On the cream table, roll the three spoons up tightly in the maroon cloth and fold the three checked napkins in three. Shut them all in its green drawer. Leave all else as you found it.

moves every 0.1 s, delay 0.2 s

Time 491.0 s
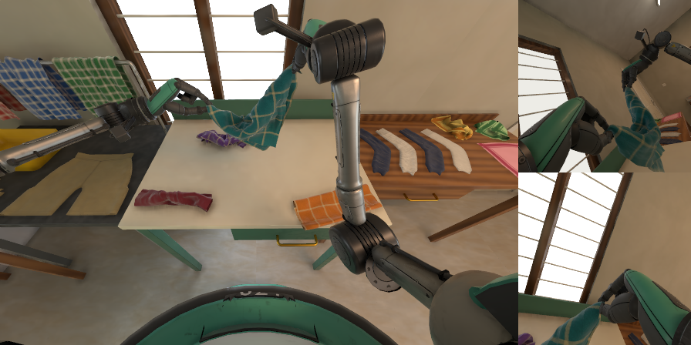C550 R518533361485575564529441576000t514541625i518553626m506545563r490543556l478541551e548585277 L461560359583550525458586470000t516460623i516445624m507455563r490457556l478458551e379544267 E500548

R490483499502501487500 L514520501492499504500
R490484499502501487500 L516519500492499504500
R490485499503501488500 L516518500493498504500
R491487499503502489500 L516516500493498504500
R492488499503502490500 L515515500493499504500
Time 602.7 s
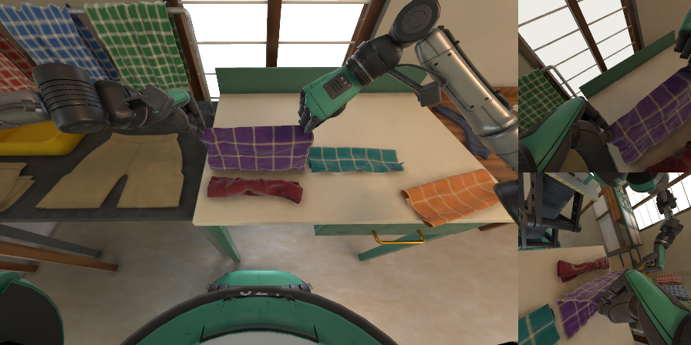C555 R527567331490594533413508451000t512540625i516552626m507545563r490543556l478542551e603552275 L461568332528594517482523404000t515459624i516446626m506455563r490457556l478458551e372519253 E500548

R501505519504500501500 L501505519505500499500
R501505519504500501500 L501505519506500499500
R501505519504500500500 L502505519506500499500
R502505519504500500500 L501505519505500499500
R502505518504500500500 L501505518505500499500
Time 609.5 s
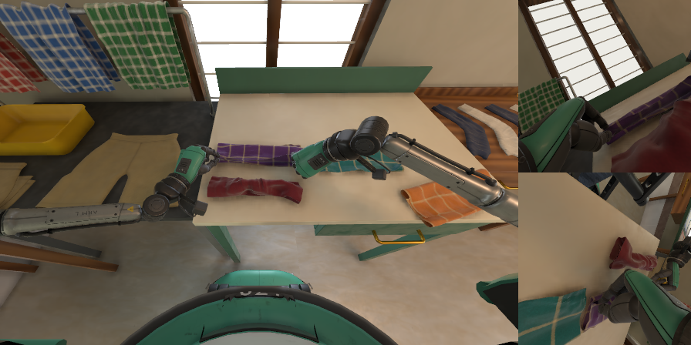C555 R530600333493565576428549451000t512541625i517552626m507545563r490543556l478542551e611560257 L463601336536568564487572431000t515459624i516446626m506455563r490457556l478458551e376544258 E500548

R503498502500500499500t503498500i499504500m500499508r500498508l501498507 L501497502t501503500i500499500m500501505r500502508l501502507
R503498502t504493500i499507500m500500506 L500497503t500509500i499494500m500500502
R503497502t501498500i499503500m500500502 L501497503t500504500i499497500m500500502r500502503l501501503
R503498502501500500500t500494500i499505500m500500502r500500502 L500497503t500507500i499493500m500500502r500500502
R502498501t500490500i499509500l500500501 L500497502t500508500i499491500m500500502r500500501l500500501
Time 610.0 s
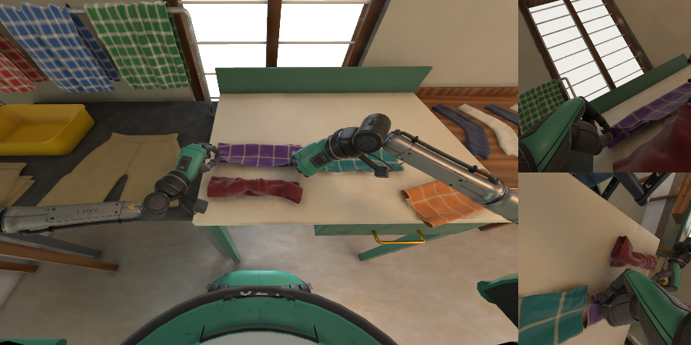C555 R531599334493565576429550451000t515537624i516558626m507543573r490540565l479539559e611559257 L463599338536567565487572432000t515465624i516442626m506456570r490460565l479461559e376543259 E500548

Rt500491500 L500498502m500500502
R500499500 Lm500500502
hold
hold
Lm500501501
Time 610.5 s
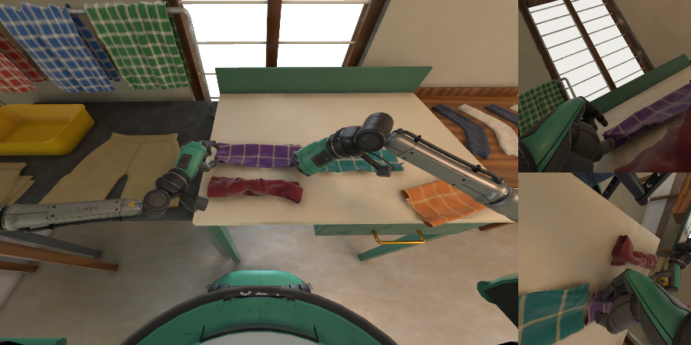C555 R532599334493564576429551451013t515527624i515567626m507543575r490541566l479539560e612559257 L464599339536567565487572432014t515473624i515433625m506456573r490460566l478461560e376543259 E500548

hold
Rt500499500i500501500 L500499499t500501500i500499500
R500499496 L499499495
R500499490 L498499490500501499500t500502500i500498500
R500498485t500498500i500502500 L498499485
R500497483 L498497484
R501496484499501501500i500501500 L498495485499500500500
R502493486497502501500 L499493487498500500500
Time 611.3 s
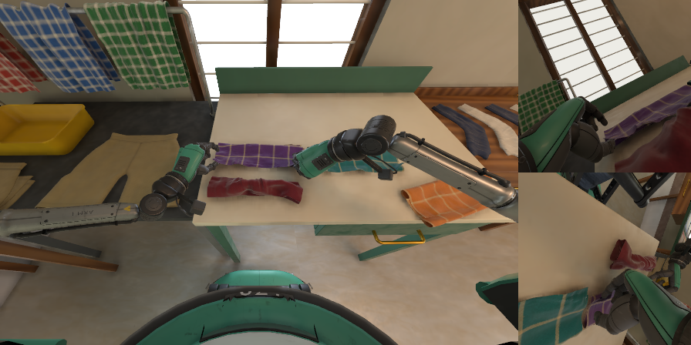C555 R532598331493564576429551451015t515526624i515568626m507543575r490541566l479539560e613558255 L463598335537567564487572432016t515475624i515432625m506457574r490460566l478461560e375543257 E500548

R502487487494506501500 L500490489496500501500
R503481488490510501500 L499486491494500501500
R503477492488514502500 L500483494493500502500
R503477496488515503500e498494510 L501481497492500502500i500499500
R504479498489515503500 L502482499491500502500
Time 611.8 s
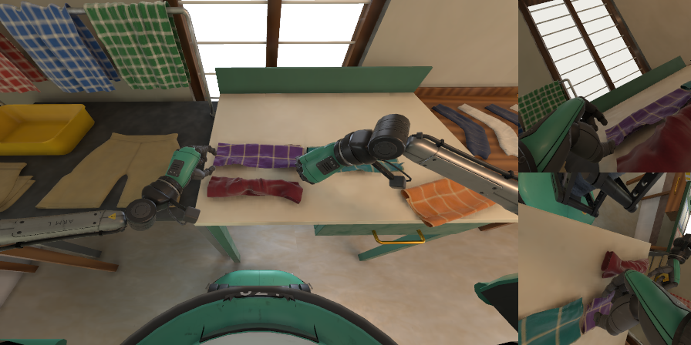C555 R533594324498570572424546453017t515524624i515569626m507543575r490541566l479539560e615554253 L462594329537570561487569428017t515476624i515431625m506457574r490460566l478461560e372540251 E500548

R506481500489514504500 L502483501491499502500t501501500
R506483501490514504500 L502483502491498503500
R506484502491514504500 L502483503490498503500t500501500i500499500
R506484503491514505500 L502485503490498503500
R505486503492513505500 L503486504490498504500t500501500e502490511
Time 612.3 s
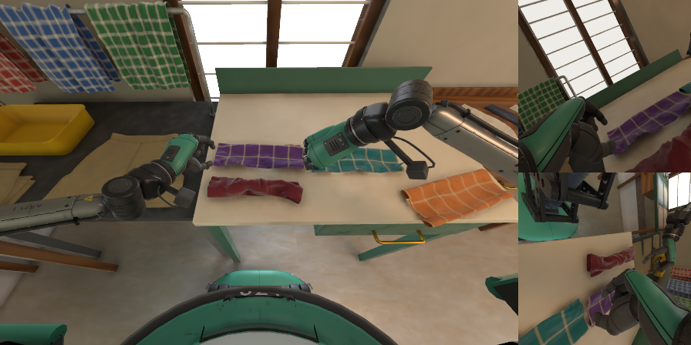C555 R535585322509582557413534465017t515524624i515569626m507543575r490541566l479539560e615552257 L463587328534579551486558420017t515476624i515430625m506457574r490460566l478461560e371535248 E500548

R505488503493512505500 L503487506491498504500e503488514
R505489503494512505500 L503488507491498504500i500499500
R506491504494511504500 L502490507492498503500
R505492504495509504500 L502491506492498503500
R503495502497506502500 L502494504
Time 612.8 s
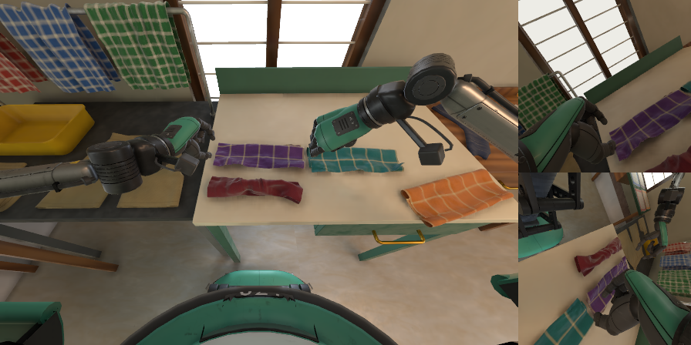C555 R538578323513590542404522482017t515524624i515569626m507543575r490541566l479539560e615550258 L464580330527588538485543411019t515477624i515430625m506457574r490460566l478461560e372530254 E500548

hold
L500499500
L499499500500500500500
hold
L500500500
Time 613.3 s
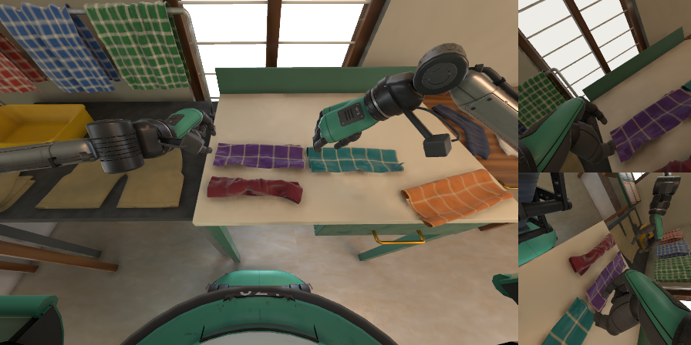C555 R540575323514593535402518492017t515524624i515569626m507543575r490541566l479539560e615550258 L465577332523592531486535407019t515477624i515429625m506457574r490460566l478461560e373528257 E500548

hold
B495499500
B485495500
R500499499 B471491500
B458487500
B447484500
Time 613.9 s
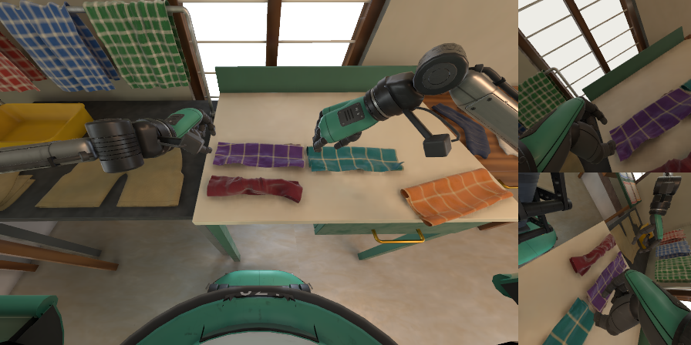C555 R540576323514593535402518492017t515524624i515569626m507543575r490541566l479539560e615550257 L465577331523592530486534407019t515477624i515429625m506457574r490460566l478461560e374528256 E500548

B441482500
B437481500
B437481500
B440481500
B446483500
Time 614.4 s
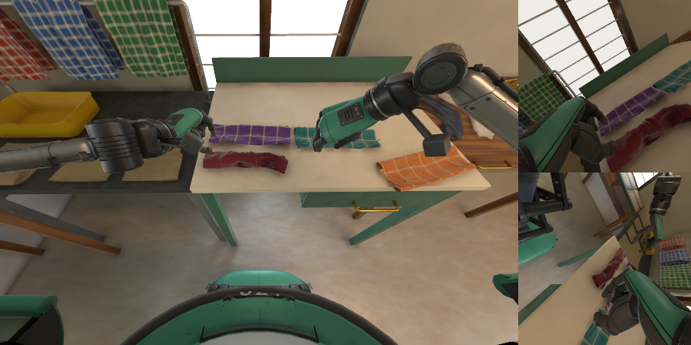C555 R540575324514592535402518492017t515524624i515569626m507543575r490541566l479539560e616550255 L465577332523592531486535407019t515477624i515429625m506457574r490460566l478461560e374528254 E500548

B454486500
B464489500
B477493500
hold
hold
